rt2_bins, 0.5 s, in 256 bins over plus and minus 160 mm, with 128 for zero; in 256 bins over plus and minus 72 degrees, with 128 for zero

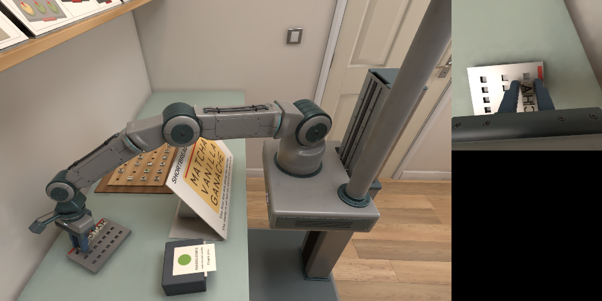R 754 274 33, 10 24 -96, 93 -37 1, 26. Base. Camera 265 620 710, 6 -77 -64, -100 -5 -3

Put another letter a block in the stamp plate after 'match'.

0 126 119 143 128 129 129 195 128 128 128
